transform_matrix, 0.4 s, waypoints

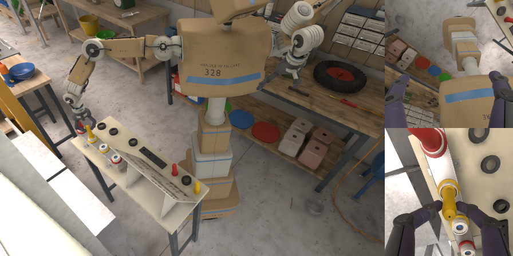R 61 -733 1016, 0 0 -100, -42 91 0, 18, tips 0 -17 145, 0 17 146. L 290 154 1422, -27 1 -96, 0 -100 -1, 126, tips 0 75 146, 0 -74 147. Base. Camera 976 -275 1962, -67 9 -73, 11 99 2
right matrix: -0.906 -0.424 -0.001 0.061 -0.424 0.906 0.000 -0.733 0.001 0.000 -1.000 1.016; gripper: 0.018; thumb: 0.000 -0.017 0.145; index: 0.000 0.017 0.146
left matrix: 0.963 -0.001 -0.271 0.290 0.001 -1.000 0.005 0.154 -0.271 -0.005 -0.963 1.422; gripper: 0.126; thumb: 0.000 0.075 0.146; index: 0.000 -0.074 0.147
base: 0.000 0.000 0.000

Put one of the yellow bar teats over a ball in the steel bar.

right matrix: -0.906 -0.423 0.000 0.061 -0.423 0.906 -0.002 -0.732 0.001 -0.001 -1.000 1.020; gripper: 0.025; thumb: 0.000 -0.022 0.145; index: 0.000 0.022 0.146
left matrix: 0.963 -0.001 -0.270 0.290 0.001 -1.000 0.006 0.154 -0.270 -0.006 -0.963 1.422
